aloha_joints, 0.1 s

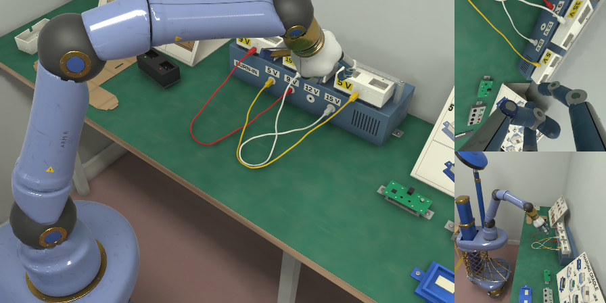R joints 19 16 -15 82 27 52 -39, 595 -245 264, 59 -4 -80, 80 -7 60, 31, tips 0 28 103, 18 11 147, -19 10 146. Torso joints 416. Base. Camera -146 -605 877, 53 45 -72, 64 -77 -1
[0.340, 0.281, -0.265, 1.424, 0.464, 0.914, -0.680, 0.22, 0.000, 0.028, 0.103, 0.018, 0.011, 0.147, -0.019, 0.010, 0.146, 0.416, 0.000, 0.000, 0.000]

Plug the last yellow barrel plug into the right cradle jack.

[0.342, 0.281, -0.265, 1.420, 0.463, 0.922, -0.679, 0.22, 0.000, 0.028, 0.102, 0.019, 0.010, 0.146, -0.018, 0.010, 0.146, 0.416, 0.000, 0.000, 0.000]
